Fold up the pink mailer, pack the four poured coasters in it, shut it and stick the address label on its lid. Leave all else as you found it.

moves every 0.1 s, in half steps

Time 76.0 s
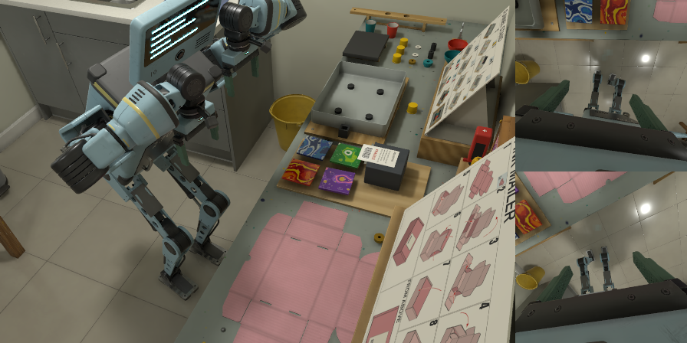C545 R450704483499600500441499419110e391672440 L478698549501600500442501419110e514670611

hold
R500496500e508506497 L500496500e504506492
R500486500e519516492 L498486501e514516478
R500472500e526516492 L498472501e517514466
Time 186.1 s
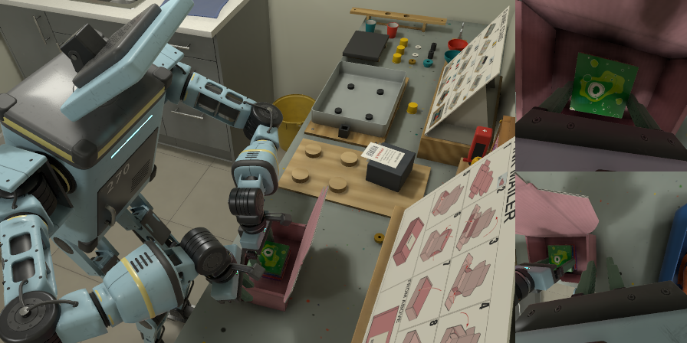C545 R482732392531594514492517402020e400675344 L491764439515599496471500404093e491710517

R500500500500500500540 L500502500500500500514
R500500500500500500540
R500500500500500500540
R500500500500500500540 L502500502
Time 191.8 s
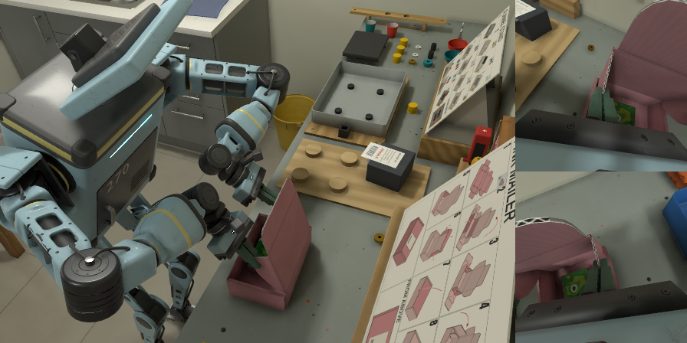C545 R487733411559576473454504411002e423667359 L503734459578559479476496403001e499690536

R486530501495508477500 L494528499488502482500e502486481
R490528500496510480500 L495528497488500484500e507448456
R492530500495512478500 L497530497486500483500e501410416
R493534497497512476500 L503534497486498481500e489406392
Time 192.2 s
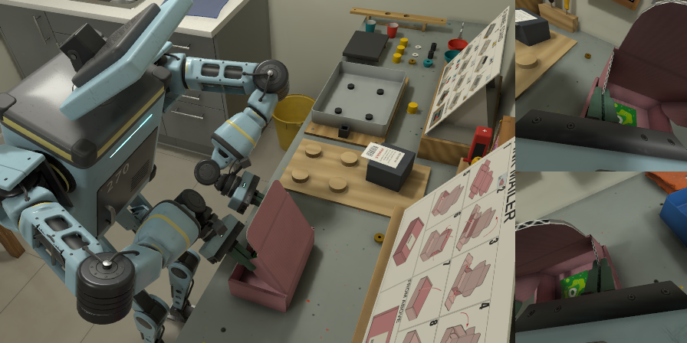C545 R485737412571561465450508414002e425674361 L501739459587542474475491404002e500679524

R493538497497514474500 L506536501484498481500e473432381
R492542502496514472500e535524542 L507540503483498479500e463470383
R494542501494512473500e556476570 L507538503485496479500e463506404
R497530495497506484500e541466557 L506524501489496488500e477514448
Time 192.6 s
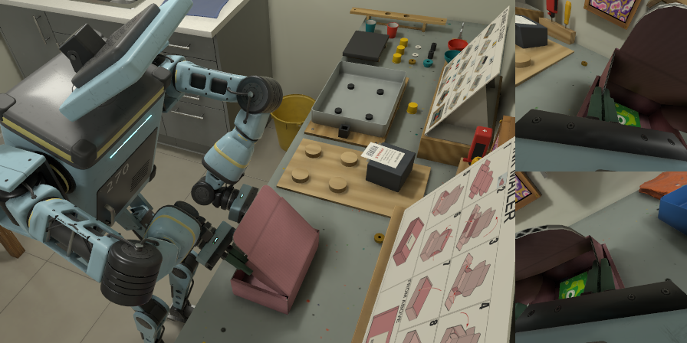C545 R483743414580542457447516417002e434677372 L501746458593521470473485405002e492672499

R500518492e512484518 L504512501496498499500
Re500496498
hold
hold
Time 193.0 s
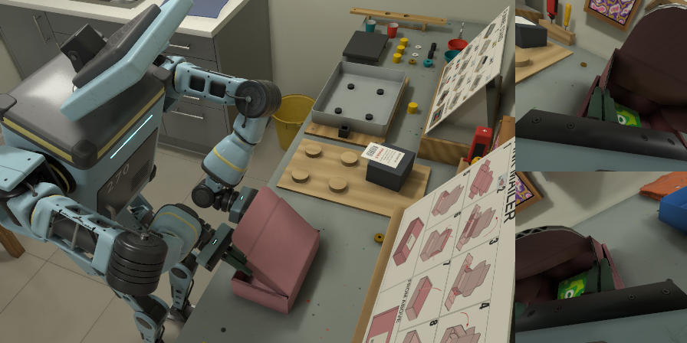C545 R483744414580541457447515416002e437675375 L502746458593520470473484405002e491674497

R500510490505504505540
R496510489505502505540
R479502498506498509540
R459498509504494518540 L502504502
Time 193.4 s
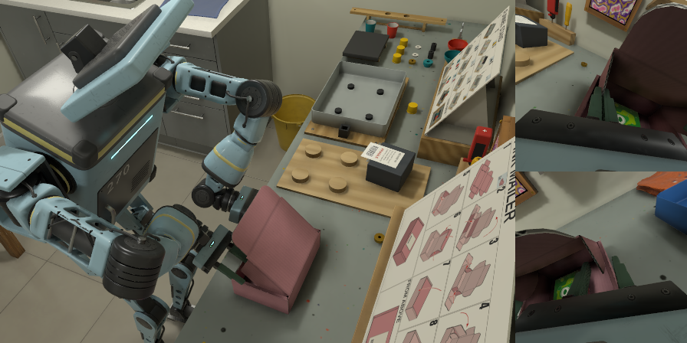C545 R479745413578546458447515417046e435675373 L502746458593520471474484405001e491673497

R450498513504492520540
R450496505505490522540
R453490463504486530527
R459478423508486537500
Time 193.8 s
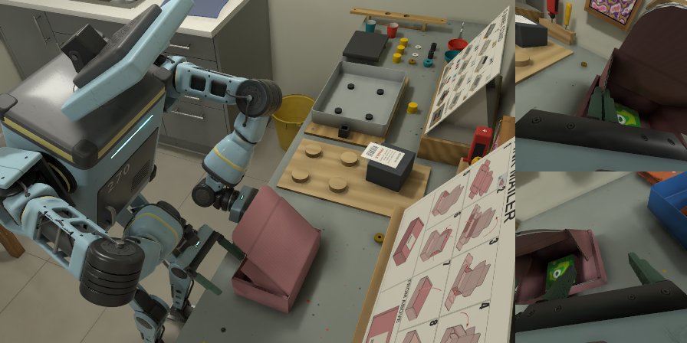C545 R469743409571562467452507412095e429668366 L502746458593520470473484405001e492673497

R475452430524504528500
R491428459540524514500
R502412481549536508500e411444456
R508408488552542505500e422450470 Le500498502
